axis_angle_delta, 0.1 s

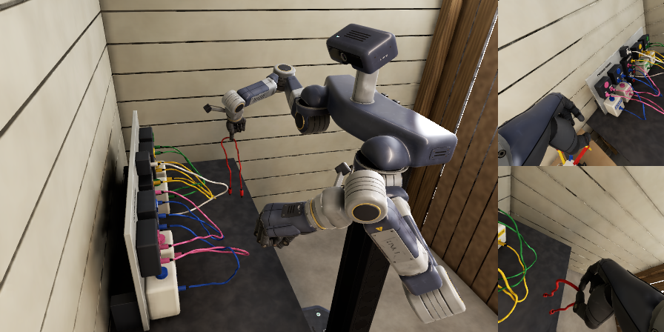R 326 -447 358, 0 0 -100, -29 -96 0, 0, tips 18 37 107, 20 53 108, 6 45 64, -10 42 57, -22 41 52. L 406 342 511, 12 -25 -96, -88 43 -22, 12, tips 15 -28 124, 16 -66 125, 6 -44 75, -10 -40 66, -21 -39 59. Base. Camera 598 864 1014, -22 -83 -51, -97 24 2

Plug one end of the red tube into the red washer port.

right position: 0.0 0.0 0.0; thumb: 0.1 0.5 -0.2; index: 0.1 -0.5 -0.2; middle: 0.0 0.0 0.0; ring: -0.1 -0.1 0.0; little: 0.0 0.0 0.0
left position: 0.0 0.0 0.0; gripper: 1.2; thumb: 0.0 0.0 0.0; index: 0.0 0.0 0.0; middle: 0.0 0.0 0.0; ring: 0.0 0.0 -0.1; little: 0.1 0.0 -0.1
base: 0.0 0.0 0.0
